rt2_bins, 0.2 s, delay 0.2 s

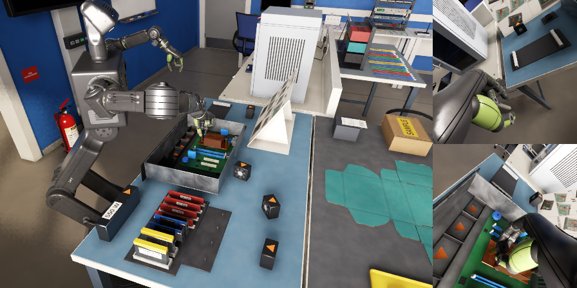R 413 -114 81, 5 1 -100, 54 84 4, 16, tips 15 32 124, 23 64 125, 6 61 125, -10 43 56, -22 42 51. L 349 402 192, 0 0 -100, -96 26 0, 15, tips 15 -26 124, 15 -68 125, 6 -43 74, -10 -40 66, -21 -39 59. Base. Camera 225 -1188 745, 19 81 -56, 98 -21 3

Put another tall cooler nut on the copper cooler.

0 128 128 129 129 128 114 254 128 128 128 128 128 128 128 128 128 128 128 128 128 128 128 128 128 128 128 128 128 217 128 128 128 128 128 128 128 128 128 128 128 128 128 128 128 128 128 128
